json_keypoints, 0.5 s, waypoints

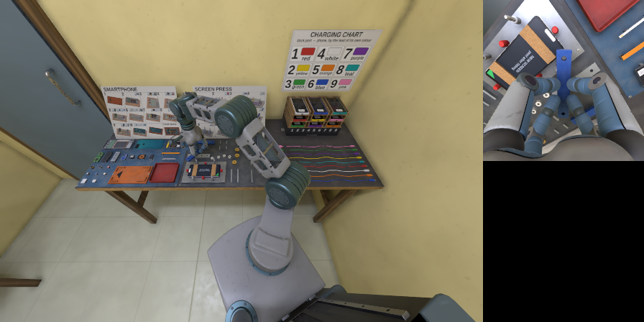R 613 90 89, 1 0 -100, 93 -36 0, 21, tips 0 -20 158, 21 0 158, 0 20 158, -21 0 158. Base. Head -27 52. Camera 7 129 717, 55 -28 -79, -45 -89 0
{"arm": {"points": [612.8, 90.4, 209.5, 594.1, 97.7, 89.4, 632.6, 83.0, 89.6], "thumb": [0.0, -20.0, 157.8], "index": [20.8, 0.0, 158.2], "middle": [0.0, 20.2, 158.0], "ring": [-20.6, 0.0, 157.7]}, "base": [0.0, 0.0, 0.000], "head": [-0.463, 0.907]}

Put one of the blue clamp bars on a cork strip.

{"arm": {"points": [548.0, 132.4, 203.5, 534.4, 128.2, 83.6, 559.9, 136.5, 83.4], "thumb": [0.0, -9.1, 152.4], "index": [3.9, 0.0, 149.5], "middle": [0.0, 4.2, 150.0], "ring": [-4.8, 0.0, 150.1]}, "base": [0.1, 0.0, 0.000]}
